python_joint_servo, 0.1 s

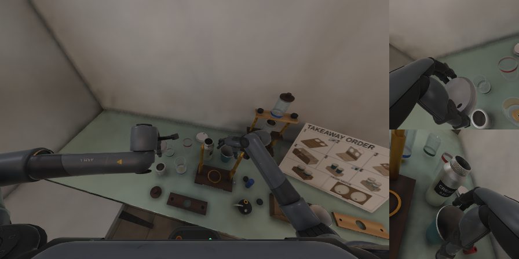R joints 4 26 -16 105 44 -68 -29, 524 -189 885, 0 0 -100, 66 75 1, 95, tips 17 -9 123, 29 103 125, 6 103 125, -13 40 67. L joints 47 72 -72 142 27 -89 106, 459 166 1040, 0 0 -100, -93 -36 0, 78, tips 16 1 124, 28 -94 125, 6 -94 124, -14 -43 56. Torso joints 775. Base. Head 0 49. Camera 128 0 1527, 66 0 -75, 0 -100 0
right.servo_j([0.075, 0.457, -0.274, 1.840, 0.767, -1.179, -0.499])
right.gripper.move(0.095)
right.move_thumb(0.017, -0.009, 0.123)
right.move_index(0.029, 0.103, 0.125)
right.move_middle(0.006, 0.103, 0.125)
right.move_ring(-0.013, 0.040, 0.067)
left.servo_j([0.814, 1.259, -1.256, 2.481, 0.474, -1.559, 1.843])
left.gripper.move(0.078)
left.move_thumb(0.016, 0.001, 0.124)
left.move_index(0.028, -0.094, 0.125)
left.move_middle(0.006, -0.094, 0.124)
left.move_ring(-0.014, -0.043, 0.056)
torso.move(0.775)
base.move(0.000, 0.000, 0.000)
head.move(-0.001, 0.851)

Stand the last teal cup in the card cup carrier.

right.servo_j([0.075, 0.457, -0.274, 1.841, 0.766, -1.180, -0.499])
right.gripper.move(0.091)
right.move_thumb(0.017, -0.006, 0.123)
right.move_index(0.029, 0.100, 0.125)
right.move_middle(0.006, 0.100, 0.125)
left.gripper.move(0.063)
left.move_thumb(0.017, -0.008, 0.125)
left.move_index(0.028, -0.089, 0.125)
left.move_middle(0.005, -0.090, 0.124)
left.move_ring(-0.013, -0.043, 0.056)
